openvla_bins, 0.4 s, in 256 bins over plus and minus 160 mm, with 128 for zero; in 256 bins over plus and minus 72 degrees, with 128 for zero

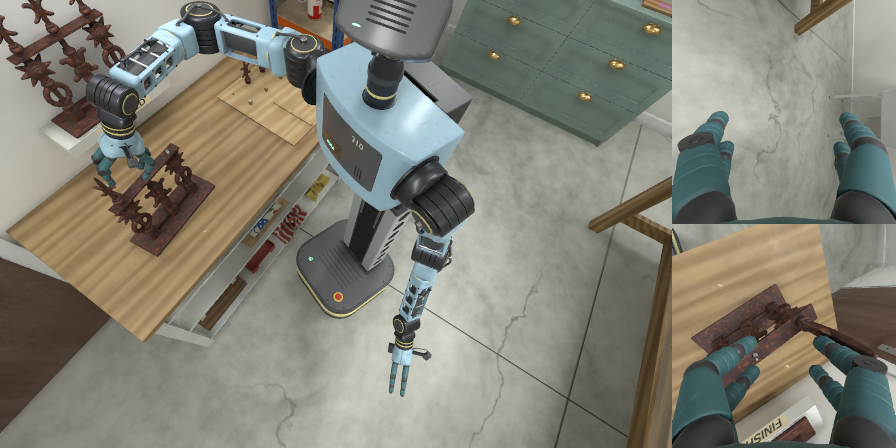R -523 -128 795, -36 57 74, -75 29 -60, 58, tips 19 -36 131, 19 38 131, -19 37 131, -19 -36 131. L 222 530 1106, -3 94 33, -33 30 -90, 112, tips 19 66 131, 19 -66 131, -19 -66 131, -19 66 131. Base. Camera 1827, 7 -43 -90

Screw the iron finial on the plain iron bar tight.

128 163 111 128 128 128 124 128 128 128 128 128 128 128 128 128 128 128 128 128 129 128 128 128 128 255 128 128 128 128 128 128 128 128 128 128 128 128 128 128 128
